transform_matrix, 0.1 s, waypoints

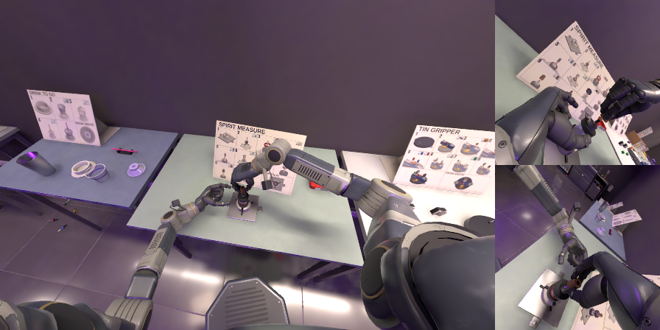R 464 -46 162, 0 0 -100, 26 96 0, 12, tips 15 32 124, 23 60 125, 6 58 125, -10 42 56, -22 42 51. L 475 18 111, -16 -99 0, -99 16 0, 40, tips 15 -9 125, 15 -84 125, 6 -43 74, -10 -40 66, -21 -39 59. Base. Head -9 50. Camera 110 -12 730, 64 -10 -76, -15 -99 0
right matrix: -0.965 0.263 -0.004 0.464 0.263 0.965 0.000 -0.046 0.004 -0.001 -1.000 0.162; gripper: 0.012; thumb: 0.015 0.032 0.124; index: 0.023 0.060 0.125; middle: 0.006 0.058 0.125; ring: -0.010 0.042 0.056; little: -0.022 0.042 0.051
left matrix: 0.002 -0.987 -0.163 0.475 0.000 0.163 -0.987 0.018 1.000 0.002 0.000 0.111; gripper: 0.040; thumb: 0.015 -0.009 0.125; index: 0.015 -0.084 0.125; middle: 0.006 -0.043 0.074; ring: -0.010 -0.040 0.066; little: -0.021 -0.039 0.059
base: 0.000 0.000 0.000
head: -0.151 0.868

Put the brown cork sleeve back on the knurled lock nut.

right matrix: -0.964 0.264 0.033 0.465 0.264 0.964 -0.006 -0.047 -0.034 0.003 -0.999 0.155; gripper: 0.000; thumb: 0.016 0.049 0.118; index: 0.022 0.050 0.122; middle: 0.006 0.050 0.121; ring: -0.010 0.041 0.057; little: -0.021 0.041 0.051
left matrix: 0.000 -0.985 -0.170 0.476 0.000 0.170 -0.985 0.018 1.000 0.000 0.000 0.110; gripper: 0.039; index: 0.015 -0.085 0.125; ring: -0.010 -0.041 0.065; little: -0.022 -0.039 0.059
base: 0.000 -0.001 0.000
head: -0.153 0.868
